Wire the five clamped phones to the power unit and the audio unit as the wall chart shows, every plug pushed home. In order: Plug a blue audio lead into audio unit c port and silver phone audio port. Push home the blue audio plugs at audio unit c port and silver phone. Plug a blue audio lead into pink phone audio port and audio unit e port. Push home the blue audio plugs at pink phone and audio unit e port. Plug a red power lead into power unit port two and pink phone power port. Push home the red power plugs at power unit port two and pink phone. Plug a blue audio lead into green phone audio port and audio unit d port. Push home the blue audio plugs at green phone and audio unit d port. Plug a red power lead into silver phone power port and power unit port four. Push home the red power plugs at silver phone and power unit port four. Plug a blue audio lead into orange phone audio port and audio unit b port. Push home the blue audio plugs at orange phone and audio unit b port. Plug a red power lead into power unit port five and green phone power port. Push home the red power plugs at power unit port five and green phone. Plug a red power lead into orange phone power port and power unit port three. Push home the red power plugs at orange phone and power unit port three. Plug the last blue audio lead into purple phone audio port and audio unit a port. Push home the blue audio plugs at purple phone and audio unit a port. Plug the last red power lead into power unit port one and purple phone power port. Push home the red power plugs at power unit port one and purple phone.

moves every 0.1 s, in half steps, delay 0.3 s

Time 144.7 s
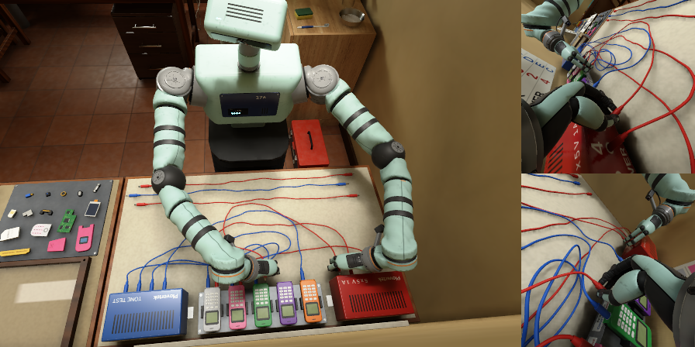C559 R516712292500600499600500507006t512530604i520547605m505548605e448672345 L570711296500600500600500508005t514468604i519450605m505451604e605667367

R497498499502502499500 L502498499501504502500
R496498495 L504498494501506502500
R495496493 L503498492
R497496493 L500498494
R498496494 L500496494
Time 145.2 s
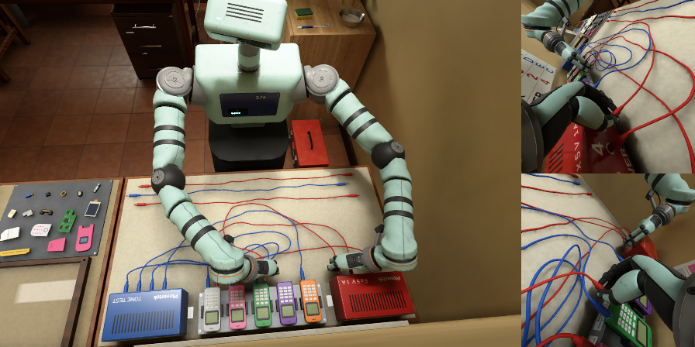C559 R515712291500600500600500506006t512530604i520547605m505548605e449672345 L570711296499600500600501506005t514468604i519451605m505451604e603667366

R498496494 L500496494
hold
L499498498
L499498498
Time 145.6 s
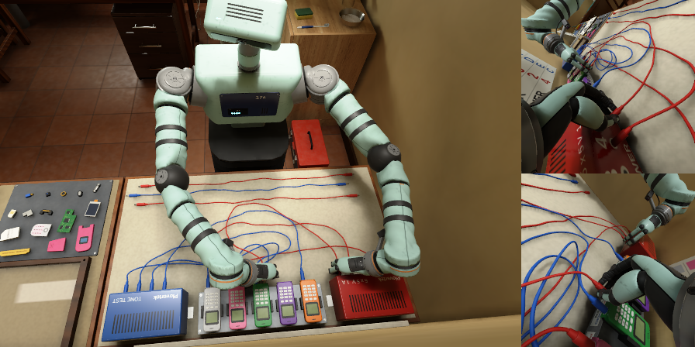C559 R515712289500600500600500506006t513530604i520548605m505548605e452670345 L571712293499600500600501505005t514468604i519451605m505451605e600667364

hold
hold
R497498497
L501498497
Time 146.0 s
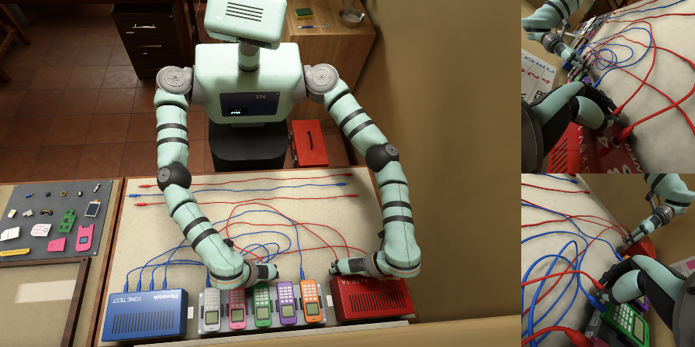C559 R515712289500600500600500507005t513530604i520548605m505548605e452670345 L571711293499600500600500505005t514468604i520450605m505451605e599667363

R497498497
L497498497
R498498496
R498500496t499514494 L499500498
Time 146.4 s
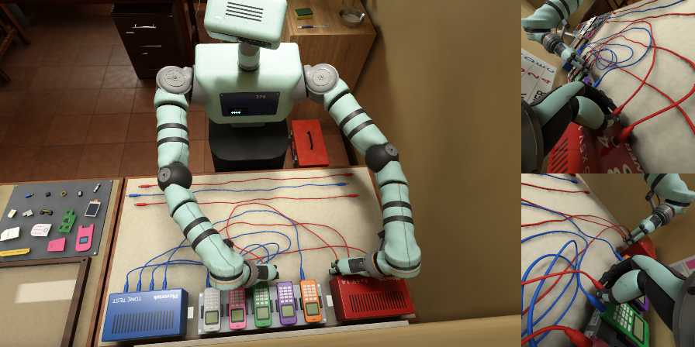C559 R515712289500600500600500507005t513530604i520548605m505548605e453670345 L571711293499600500600501505005t514468603i520450605m505450605e599667363

R497500497 Lt498487495m500506497
R497498497 L501498497
hold
R497498497
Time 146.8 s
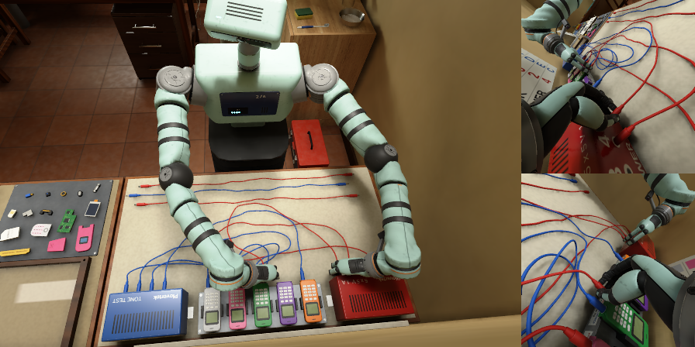C559 R515712289500600500600500506005t514530604i520548605m505548605e454670345 L571712293499600500600501505005t514468604i520450605m505451605e598667363

hold
hold
R498498501t499507498i499496499m500496498 L498498501t499494498i499504499m500503499
R497498503t500500501i500499500m500499500 L499496503t500501500i500501500m500501500
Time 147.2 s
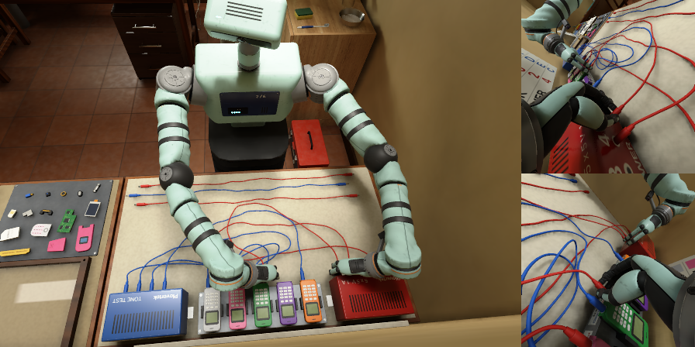C559 R515712289500600500600500506005t514530604i521548605m505548605e454669345 L571711293499600500600501505005t514468603i520450605m505450604e598667363

Rt500499500i500501500m500501500 L499496503i500499500m500499500
R497496503t500499500i500502500m500502500 L497498503499500498500t500501500i500498500m500498500
R497496508489500500500t500499499i500503499m500502499 L499498509488500498500t500502500i500497500m500498500
R497496514478500499500t500498500i500503500m500503500 L499496513478500499500m500498500e546506532
